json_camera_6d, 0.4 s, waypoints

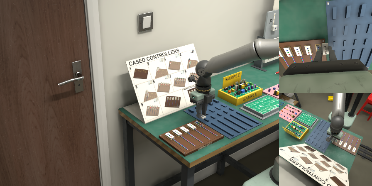R 282 97 1590, 2 89 45, 82 -28 50, 20. Camera 857, -2 -89 -45
{"arm": {"position": [0.282, 0.097, 1.590], "rotation": [-0.572, -0.359, 0.737, 0.820, -0.276, 0.501], "gripper": 0.020}}

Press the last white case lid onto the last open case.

{"arm": {"position": [0.267, 0.117, 1.569], "rotation": [-0.573, -0.356, 0.738, 0.820, -0.272, 0.504], "gripper": 0.014}}
